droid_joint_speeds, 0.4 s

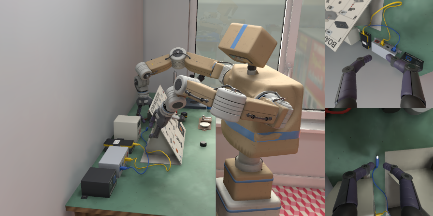R joints 113 37 -137 63 -71 33 -48, 440 -451 56, -12 3 -99, -94 33 12, 19, tips 0 -18 146, 0 17 147. L joints 115 37 -97 108 -50 8 81, 470 86 222, 32 -56 -76, 8 82 -57, 33, tips 0 25 146, 0 -24 147. Torso joints 401. Base. Camera 604 1427 785, -12 -94 -33, -99 13 1

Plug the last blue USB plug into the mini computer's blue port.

[-0.24, 0.04, 0.19, -0.06, 0.04, -0.19, -0.03, 0.85, 0.000, 0.000, 0.000, 0.000, 0.000, 0.000, 0.01, 0.00, 0.00, 0.00, 0.00, 0.00, 0.00, 0.74, 0.000, 0.000, 0.000, 0.000, 0.000, 0.000, -0.002, 0.000, 0.000, 0.000]
